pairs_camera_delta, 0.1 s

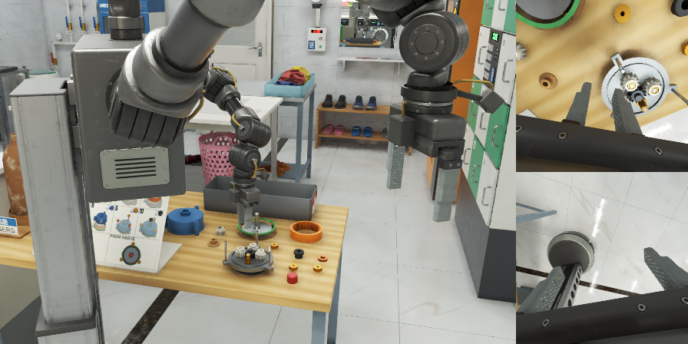R 220 32 699, -1 94 33, 26 32 -91, 110. L -41 154 1542, -1 94 33, 51 28 -81, 30. Base. Camera 765, 1 -94 -33

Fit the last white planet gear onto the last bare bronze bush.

R: position x=+1 y=+1 z=+0 | L: position x=-31 y=-3 z=+52 rotation rx=+0.1 ry=-0.1 rz=+0.1 | base forward=+0 left=+0 turn_left=+0.0
